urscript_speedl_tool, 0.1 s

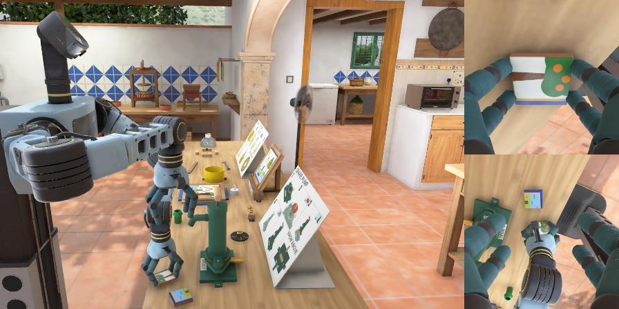R -149 404 815, 0 100 0, -90 0 -44, 67, tips 19 -42 131, 19 42 131, -19 41 131, -19 -42 131. L -211 687 949, 0 100 0, -81 0 -58, 52, tips 18 34 131, 19 -35 131, -19 -34 131, -19 34 131. Base. Camera 706, 0 29 96, 100 -1 0

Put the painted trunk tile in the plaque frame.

speedl(in_tool([0.000, 0.000, 0.000, 0.00, 0.00, 0.00]), a=5) # right
rq_move(101) # right
set_thumb([0.000, 0.000, 0.000]) # right
set_index([0.000, 0.000, 0.000]) # right
set_middle([0.000, 0.000, 0.000]) # right
set_ring([0.000, 0.000, 0.000]) # right
speedl(in_tool([-0.003, 0.002, -0.125, -0.02, -0.01, -0.17]), a=5) # left
rq_move(170) # left
set_thumb([0.000, 0.000, 0.000]) # left
set_index([0.000, 0.000, 0.000]) # left
set_middle([0.000, 0.000, 0.000]) # left
set_ring([0.000, 0.000, 0.000]) # left
set_base([0.000, 0.000, 0.00])
